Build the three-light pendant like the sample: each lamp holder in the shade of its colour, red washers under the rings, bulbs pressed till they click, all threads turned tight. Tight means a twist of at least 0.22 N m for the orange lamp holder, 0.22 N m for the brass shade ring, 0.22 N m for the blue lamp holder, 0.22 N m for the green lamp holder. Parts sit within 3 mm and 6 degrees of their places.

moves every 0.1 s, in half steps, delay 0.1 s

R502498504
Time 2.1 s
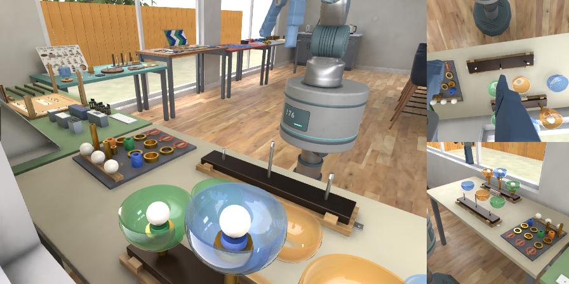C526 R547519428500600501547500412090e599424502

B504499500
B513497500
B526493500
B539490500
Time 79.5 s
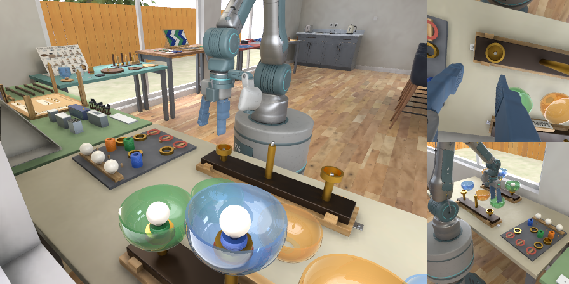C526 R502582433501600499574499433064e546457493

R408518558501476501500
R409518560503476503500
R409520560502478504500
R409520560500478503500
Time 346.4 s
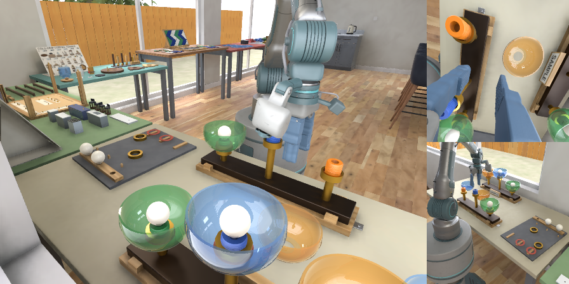C526 R545579381499600500434500425053e554466466

R534582453
R522576471
R511562488
R504540498
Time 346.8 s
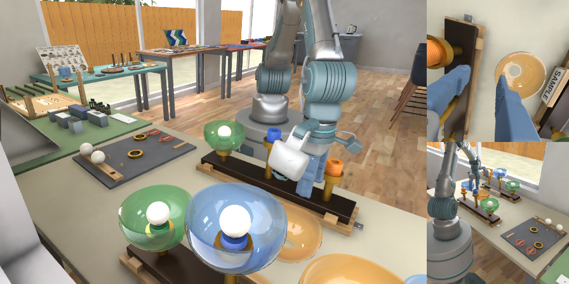C526 R552595372500600500434500425053e556475452

R501522501
R500512503
R501506501
R501502501
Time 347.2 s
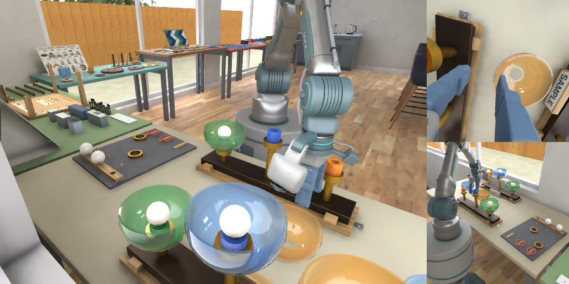C526 R552601372500600500434500425053e556478449

hold
hold
R500500503500500500472
R500518500
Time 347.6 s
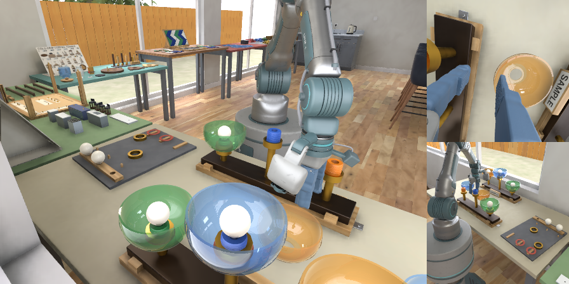C526 R552601372500600500434500425053e556478448

R499536499
R499544499
R500540500
R502530504
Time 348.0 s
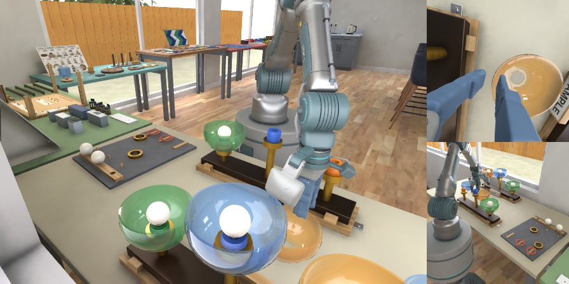C526 R552609371500600500434500425025e556481445

R503516506
R503508506
R504504504
hold
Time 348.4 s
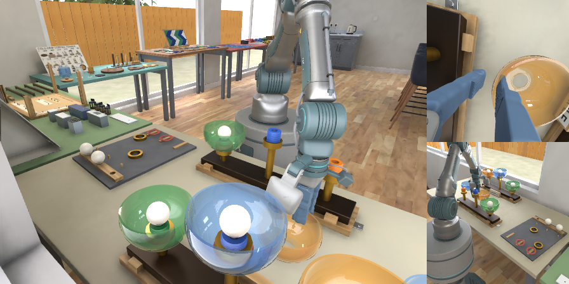C526 R552613372500600500434500425025e556484442

hold
hold
R500496503500500500475
hold
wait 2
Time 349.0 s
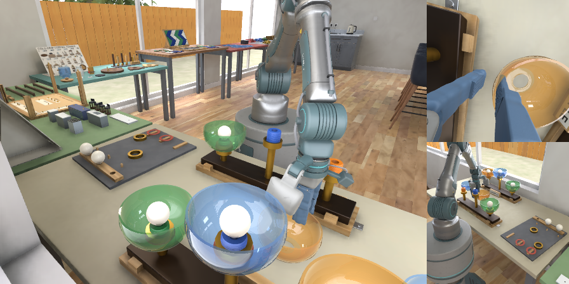C526 R552613372500600500434500425019e556484442

hold
hold
R500488503
R500470503
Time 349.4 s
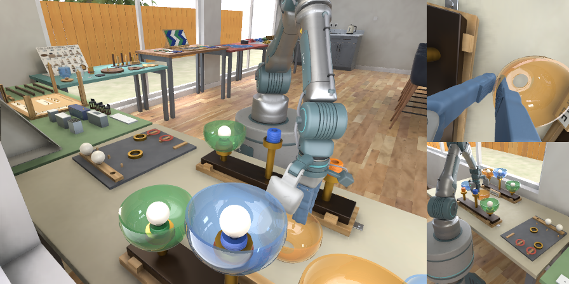C526 R552613372499600500434499425006e556483442

R503442503
R507414507
R513398512
R517396519499500501500
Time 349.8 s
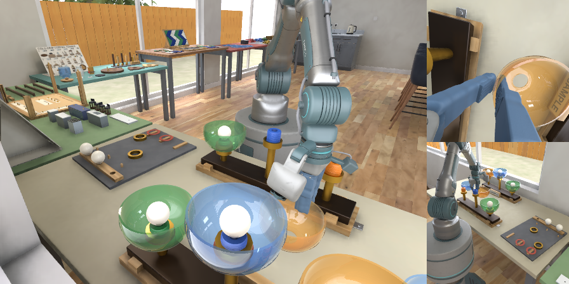C526 R553602373500600500434500425006e557478448

R529402528499500501500
R540410539499500501500
R551422548499500501500
R559434557499500501500
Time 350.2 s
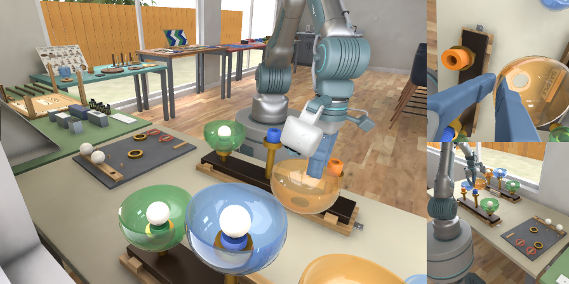C526 R559582378499600499434499425006e560469461

R566448564499500501500
R571456565
R572464566
R571470565500500500500
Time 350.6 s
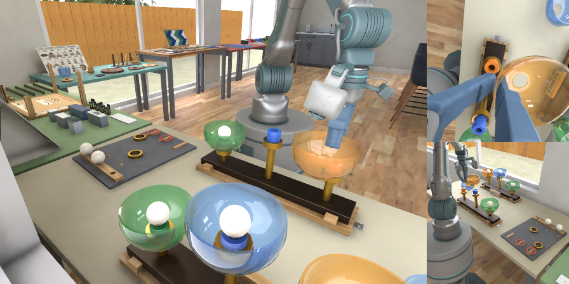C526 R572570391498600498434497425006e564461477

R558480555
R540496539
R522510521
R509514508
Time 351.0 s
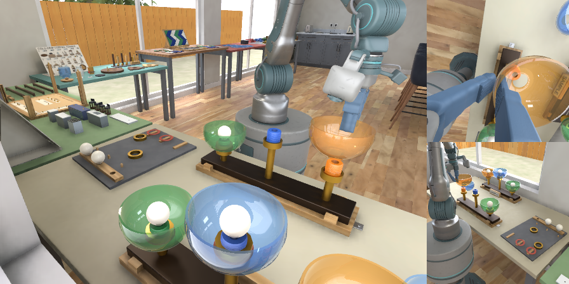C526 R585566402498600498434497425006e566458486

R503510503
R500506503
R500502503
hold
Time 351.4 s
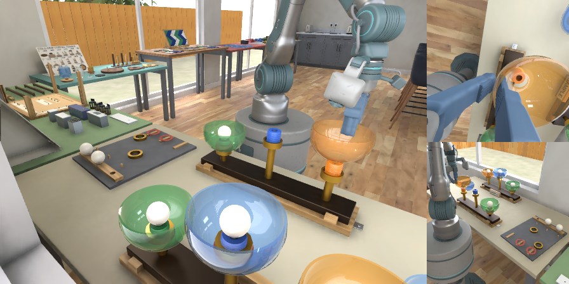C526 R586569403498600498434498425006e567458485

R500498503499500501500
hold
hold
hold
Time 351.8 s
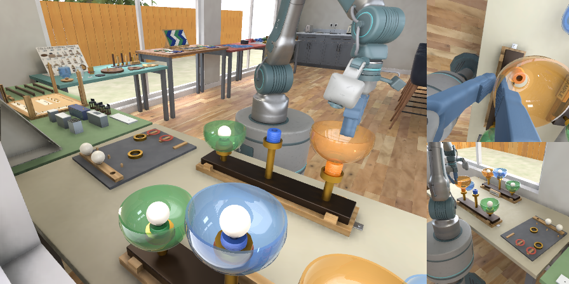C526 R586570403498600498434497425006e567458485

R501498501
R503502500
R503506500
R501508501
R500508503
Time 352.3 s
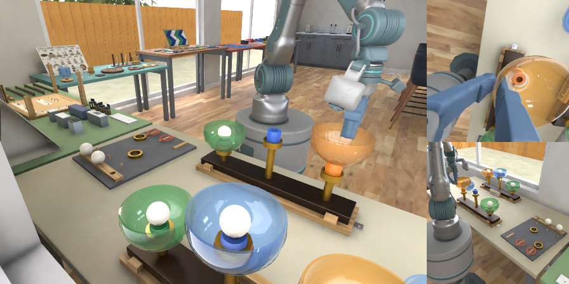C526 R586571403498600498434497425006e567459484

R500508503
R500506503
R500506503
R501508501
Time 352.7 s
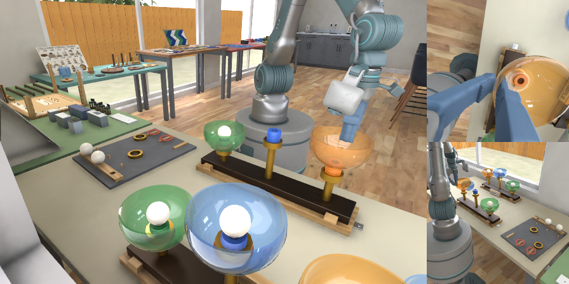C526 R586574403498600498434497425006e568459483

R501508501
R501508501
R500506503
R500508503
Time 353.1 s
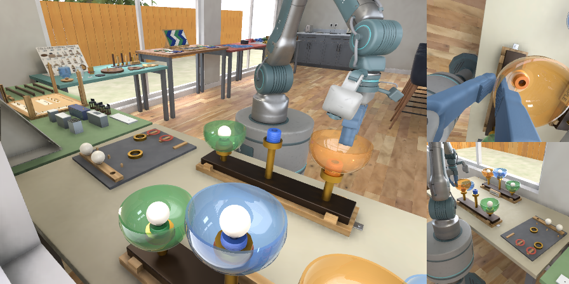C526 R586576403498600498434497425006e568460482

R500508503
R500508503
R500506503
R500506503
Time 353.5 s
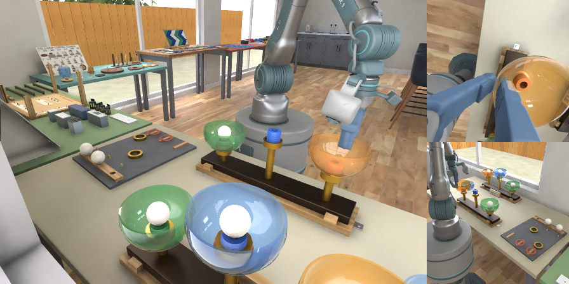C526 R586579403498600498434497425006e568460481

R500508503
R501506501
R500496503
hold
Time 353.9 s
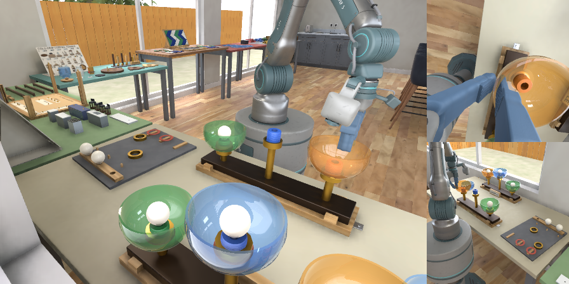C526 R586580403497600497434496425006e568460480

hold
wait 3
R503498503500500500540
R503498503500500500540
R500498503499500501540
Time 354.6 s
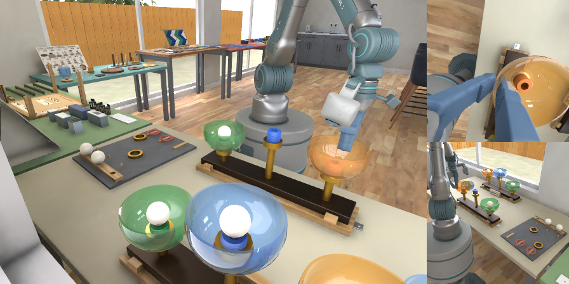C526 R586580403498600498434497425006e568460480

R500498503499500501540
R500498503500500500540
R501498501500500500520
hold
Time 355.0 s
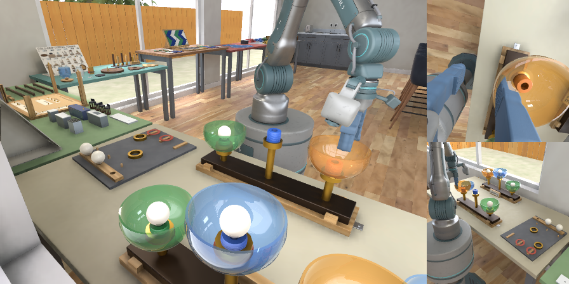C526 R586580403498600498434497425068e568460480

hold
R500496503
R499482501
R496466499
R496450499
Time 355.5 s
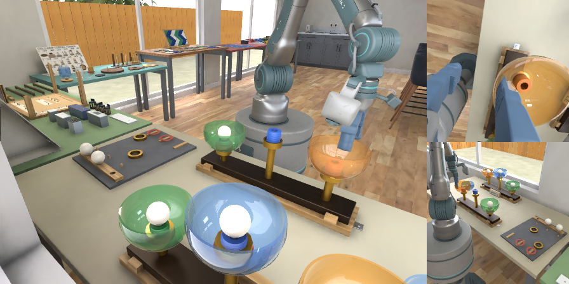C526 R586579403498600498434497425068e568460480

R497440500
R480442503500494500500
R456450505500490500500
R430464513500486500500
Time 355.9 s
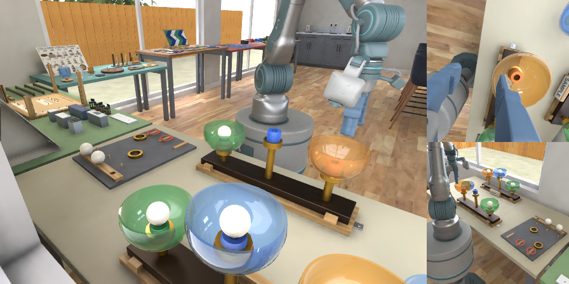C526 R584568402498600498435497424068e566458486

R407480522499482501500
R395492529499480501500
R393500530499480501500
R396506530499478504500
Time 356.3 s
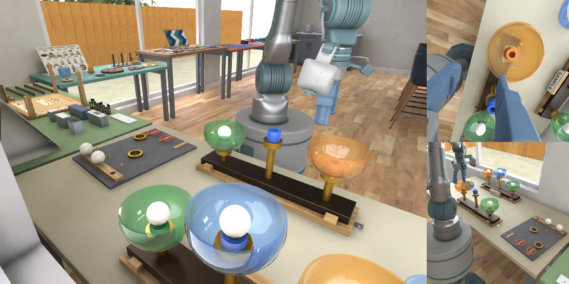C526 R565563406499600497445497416068e561456493

R396510533499474504500
R396514536500474503500
R396516539500472503500
R399516542497472503500
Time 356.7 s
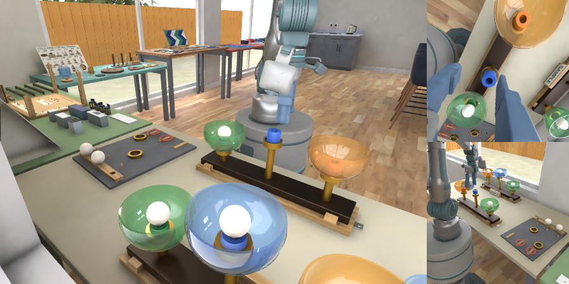C526 R542565412499600496462496408068e557455498

R402516544497470503500
R403518549499470504500
R405522550500470503500
R408522556500468503500
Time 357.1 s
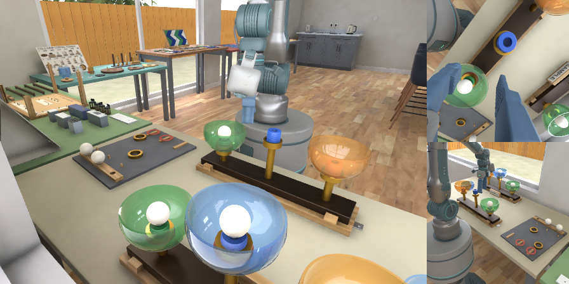C526 R520569421500600494483494402068e554455500

R409522560499468504500
R412522565497468503500
R415524568499468501500
R418526571500468503500
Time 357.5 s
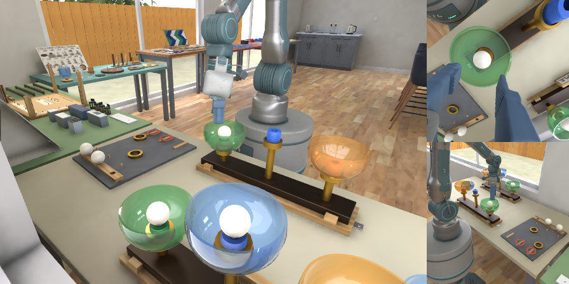C526 R501574433501600492507492401068e549456500

R422526572500468503500
R427528576500468503500
R428530581501470501500
R432532582501472501500
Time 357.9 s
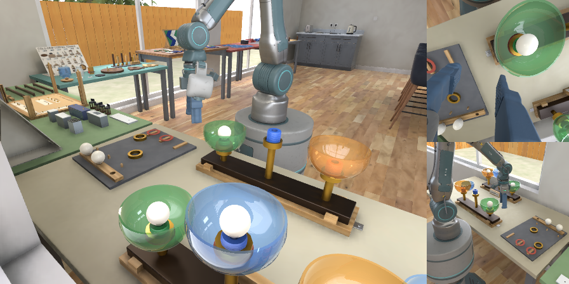C526 R483580449503600491531491405068e541457500

R434534583501472501500
R438538585501472501500
R441540585501474501500
R447544585501476501500
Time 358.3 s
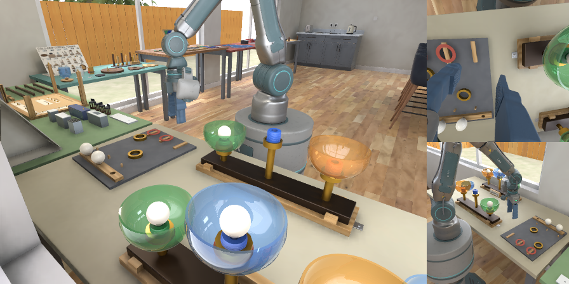C526 R469588466506599491551490414068e530459501

R451550583501478501500
R456560580501480501500
R465568577501480501500
R480566561501484501500
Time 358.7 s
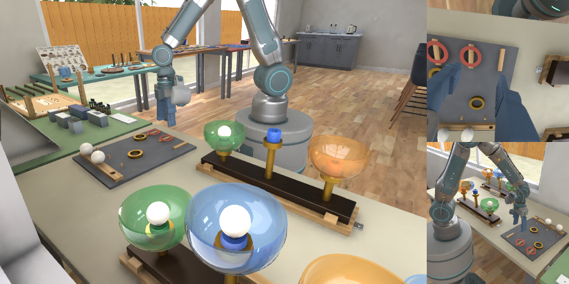C526 R458599484507599492564489424068e516464504

R495560540501488501500
R502544518
R503528506
R503514500
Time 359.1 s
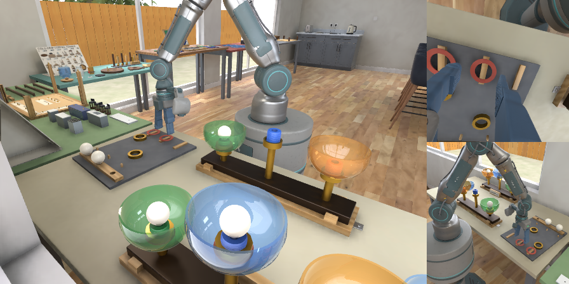C526 R455611494508599492571489431068e506470506

R503506500
R503504500
hold
R501500499
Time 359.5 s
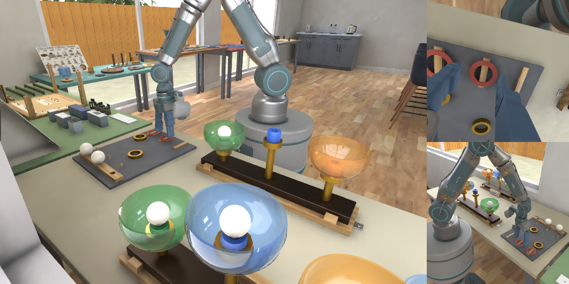C526 R455614494508599493571489430068e504471506

hold
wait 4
R503498497
hold
hold
